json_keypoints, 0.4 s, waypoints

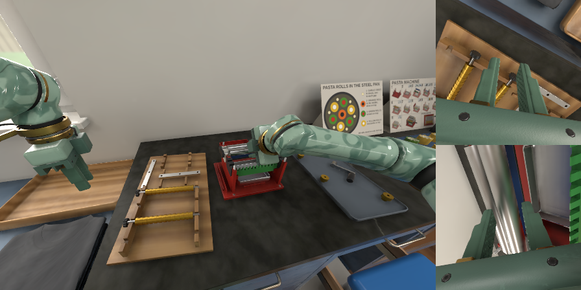R 552 -225 1043, 73 1 -69, -69 0 -73, 32. L 470 241 1083, -3 0 -100, 97 26 -3, 22. Base. Head -12 34. Camera 170 -19 1349, 81 -18 -57, -21 -98 0
{"right": {"points": [465.0, -225.6, 1125.8, 570.2, -224.7, 1062.4, 534.2, -224.6, 1024.3]}, "left": {"points": [474.2, 241.7, 1202.7, 490.4, 246.6, 1082.1, 449.8, 235.8, 1083.5]}, "base": [0.0, 0.0, 0.000], "head": [-0.215, 0.600]}

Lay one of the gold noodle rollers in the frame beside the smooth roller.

{"right": {"points": [447.0, -192.8, 1183.7, 547.2, -191.9, 1112.1, 505.5, -191.4, 1075.4]}, "left": {"points": [474.0, 241.8, 1203.0, 490.1, 246.8, 1082.4, 449.5, 236.0, 1083.8]}, "base": [0.0, 0.2, 0.000]}
